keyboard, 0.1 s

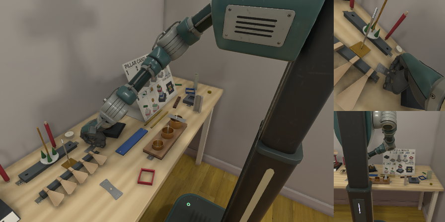R -256 535 541, 0 100 0, -94 0 33, 10, tips 17 28 106, 18 63 107, 7 43 74, -10 41 66, -21 39 59. Base. Camera 530, 3 55 84, 100 -5 0

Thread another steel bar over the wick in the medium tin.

> x2 thumb 0 1 -1 index 0 -2 -1 middle 0 0 -2 ring 0 0 -2 little 0 0 -1
